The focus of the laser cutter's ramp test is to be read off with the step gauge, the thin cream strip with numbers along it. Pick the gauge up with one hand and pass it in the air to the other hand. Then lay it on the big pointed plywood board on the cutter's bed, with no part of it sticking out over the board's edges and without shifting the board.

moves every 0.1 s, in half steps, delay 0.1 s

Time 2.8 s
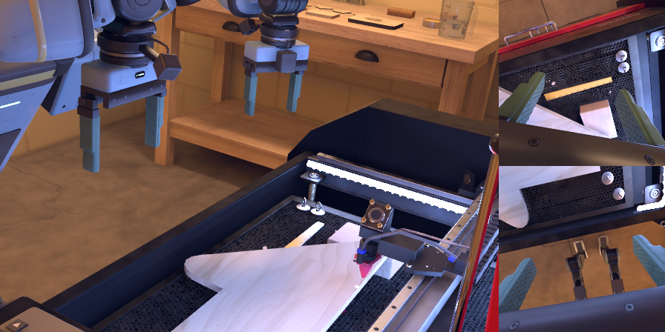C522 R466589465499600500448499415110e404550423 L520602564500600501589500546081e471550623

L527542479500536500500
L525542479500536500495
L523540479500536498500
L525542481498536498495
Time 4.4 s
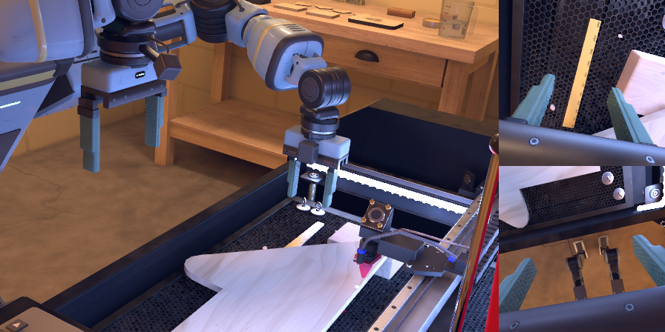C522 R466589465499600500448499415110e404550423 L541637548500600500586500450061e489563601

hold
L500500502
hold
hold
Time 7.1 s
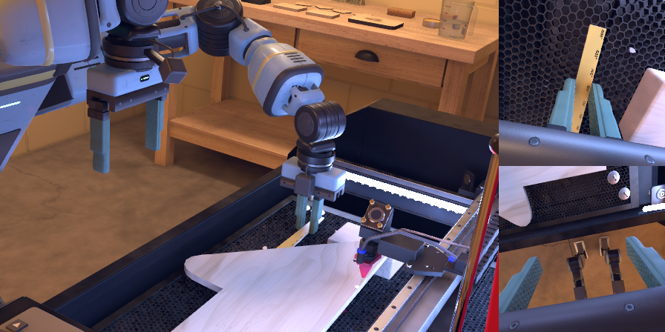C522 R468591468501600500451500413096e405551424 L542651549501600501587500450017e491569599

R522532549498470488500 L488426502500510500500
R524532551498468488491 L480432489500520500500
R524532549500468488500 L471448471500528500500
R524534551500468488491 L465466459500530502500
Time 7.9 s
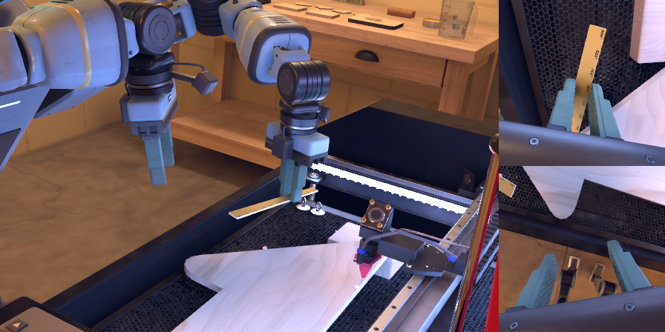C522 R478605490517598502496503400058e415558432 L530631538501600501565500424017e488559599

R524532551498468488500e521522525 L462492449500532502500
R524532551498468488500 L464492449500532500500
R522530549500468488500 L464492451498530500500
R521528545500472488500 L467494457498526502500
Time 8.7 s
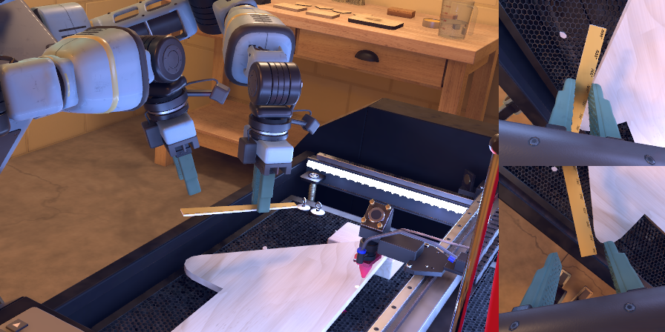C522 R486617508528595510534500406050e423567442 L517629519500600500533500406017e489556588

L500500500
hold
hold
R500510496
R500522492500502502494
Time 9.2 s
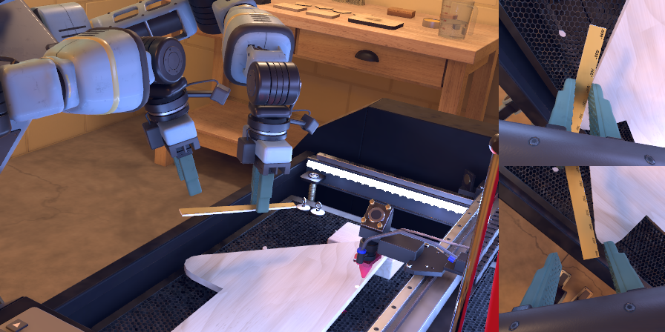C522 R487617508529595510534500406050e423567443 L517628519500600500534500406017e489556588

R502536492498502506500
R504540494498502506495
R506534498
R504526500
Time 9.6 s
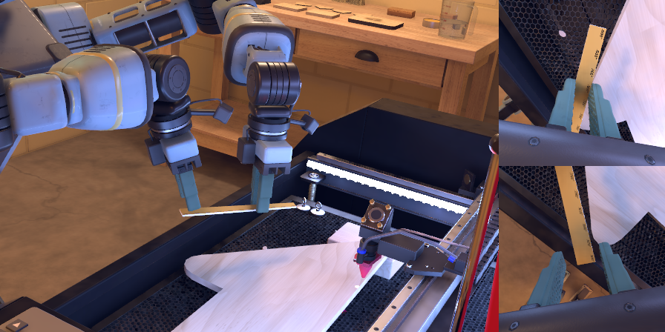C522 R487625507525596509532500405040e424570443 L517629519500600500534500406017e489556588

R504516500
R502510502
hold
hold
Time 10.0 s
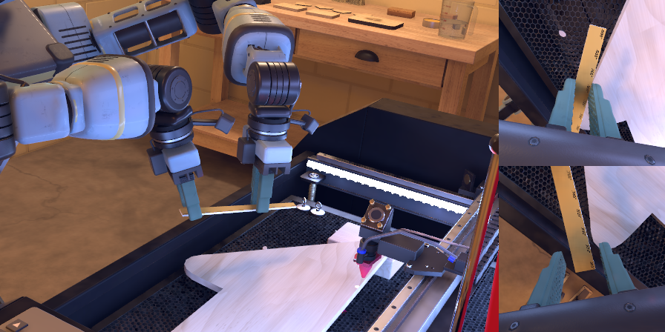C522 R488628507525596509532500405040e424573443 L517629519500600500534500406017e489556588

R500500500500500500460
hold
hold
hold
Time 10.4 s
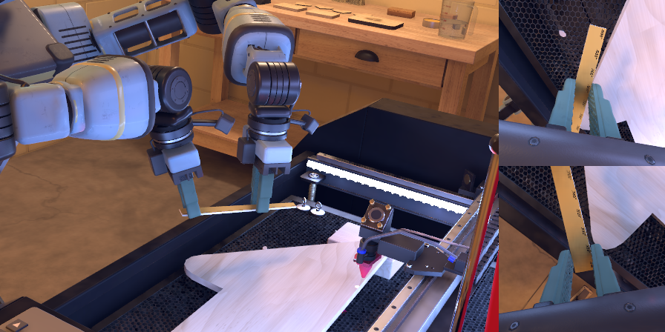C522 R488628507526596509532500405022e425573443 L517629519500600500534500406017e489556588

hold
hold
L500500500500500500512
hold
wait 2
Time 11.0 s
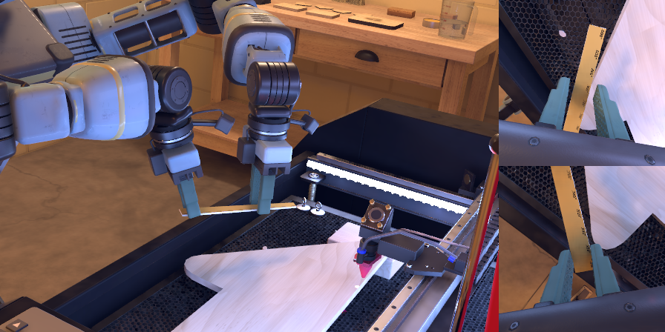C522 R488628507525596509532500405022e425573443 L517629519500600500534500406029e489556588

L500494500500500500505
L500486500
R506502496 L502470506500500500511
R514506488500502500500 L503456518
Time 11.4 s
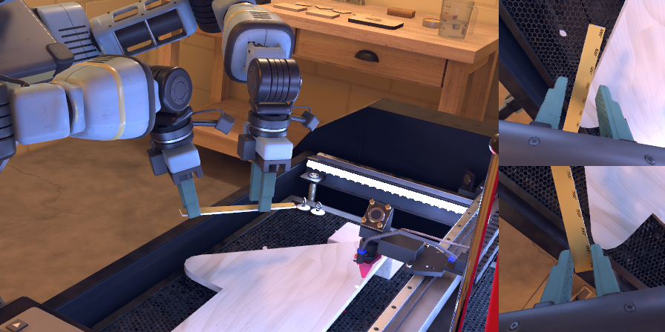C522 R488628507525596509532500405022e425573443 L517626520500600500534500406040e488555588

R531512477502508498500 L507454538
R551516464506514496500 L510464560
R565526454508520494500 L512474570
R570536452508522492500 L512482568
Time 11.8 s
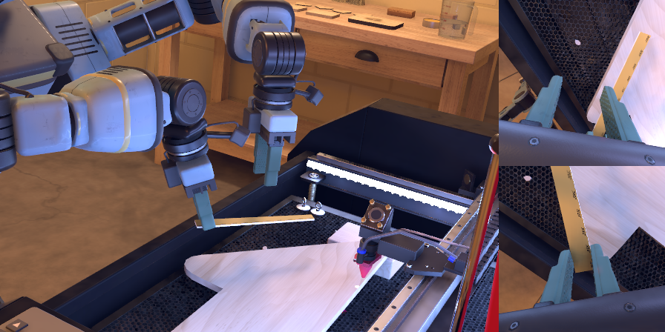C522 R496631501528596510525503403022e425576443 L519618530500600500534500406045e486553596

R559542460506520494500 L510488556
R541544473504514496500 L507492538
R522540487502508496500 L503494520
R508530496
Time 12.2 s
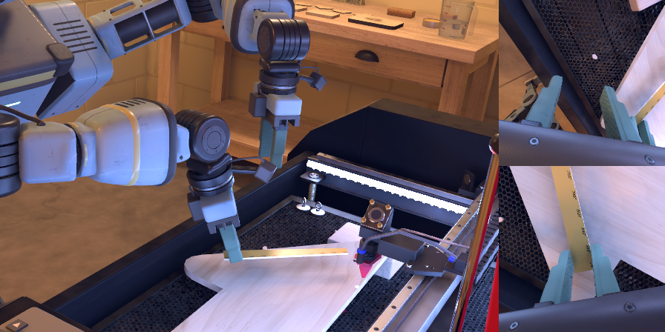C522 R507641493532594510513506401022e426583444 L520615540500600500534500406045e483555606

R502520500 L500500502
R500516502
R500510502 L500500500
hold
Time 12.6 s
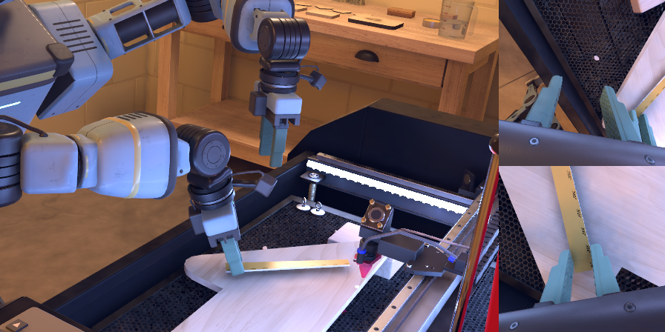C522 R508645493533594510512506401022e427586445 L520615541500600500534500406045e483555607

hold
hold
R500504500
R500508500
hold
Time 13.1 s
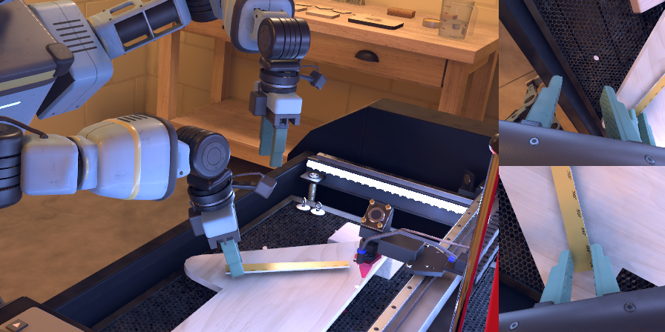C522 R508646493533594510512506401022e427587445 L520615541500600500534500406045e483555607

R500500500500500500512
hold
hold
hold
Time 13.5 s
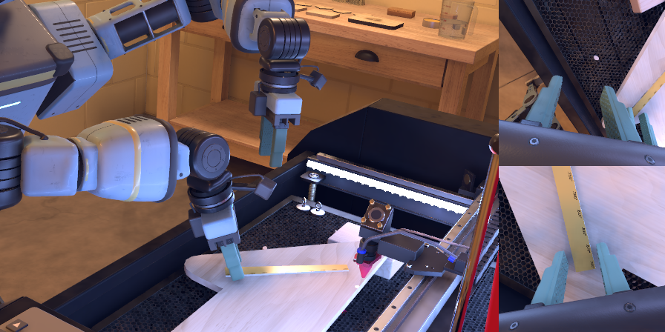C522 R508646493533594510512506401034e427587445 L520615541500600500534500406045e483555607

R500498500500500500506
R498486500
R496470498500500500517
R492444498e494462492
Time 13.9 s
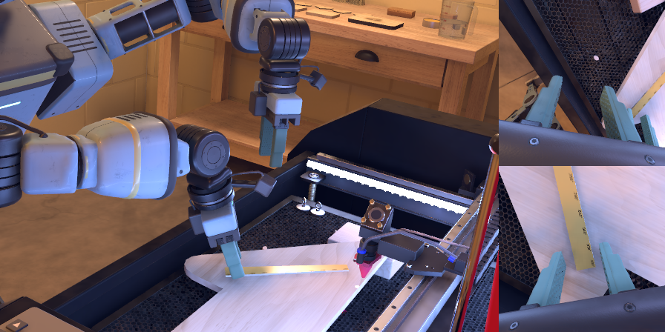C522 R508644493533594510512506401047e427586444 L520615541500600500534500406045e483555607

R488422496502500500508
R486412496
R486416496
R490436498
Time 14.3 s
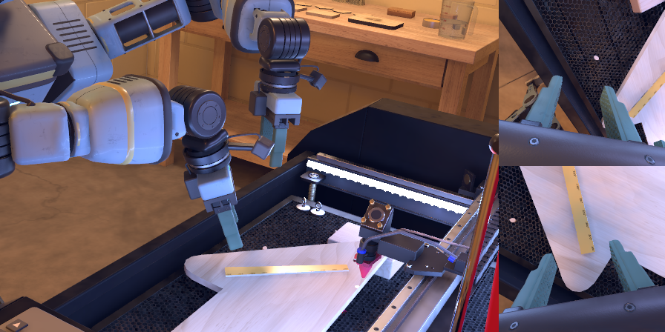C522 R505627493533594511512507401062e425577442 L520615541500600500534500406045e483555607

R494458498
R498480498
hold
R500502500
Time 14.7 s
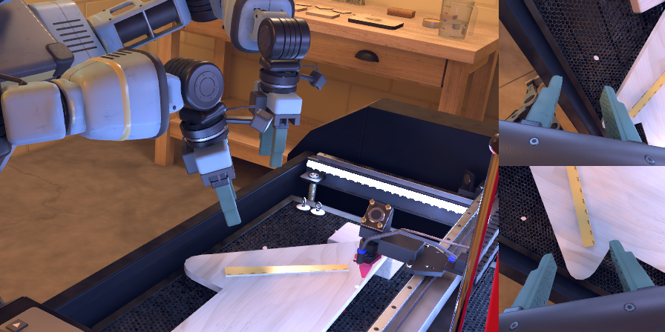C522 R504619492533594511512507401062e424572441 L520615541500600500534500406045e483555607

hold
hold
hold
hold
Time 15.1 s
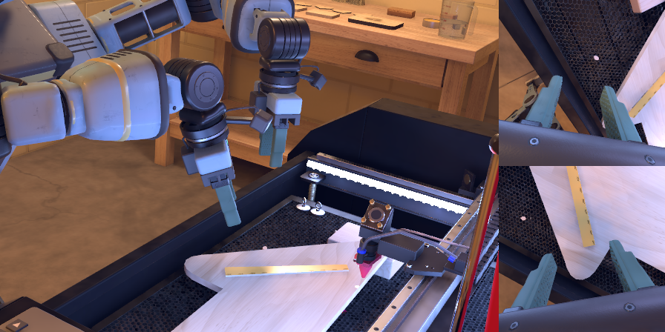C522 R504620492533594511512507401062e424572441 L520615541500600500534500406045e483555607

hold
hold
hold
hold
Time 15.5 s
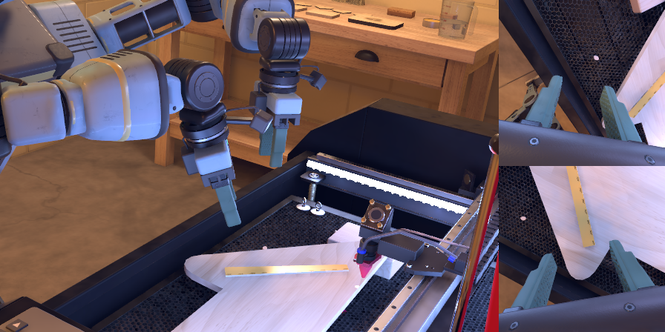C522 R504620492533594511512507401062e424572441 L520615541500600500534500406045e483555607

done
